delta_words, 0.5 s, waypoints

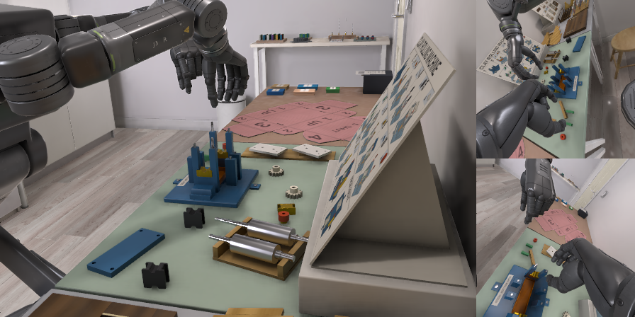R -52 210 959, -6 99 12, 37 -9 92, 28, tips 15 25 124, 21 68 125, 4 69 126, -12 69 122, -27 70 109. L -142 210 1113, 1 100 0, -35 1 94, 27, tips 15 -18 124, 15 -76 125, 7 -44 74, -10 -40 66, -21 -39 59. Base. Camera 402, -2 34 94, 100 5 0

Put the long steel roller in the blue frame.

R right 1 down 1 tipaway 0 open 1t500500500i500500501m500500500r500499500l500500500 L right 1 close 1t500500500i500500500m500500500r500500500l501500499 B529533364
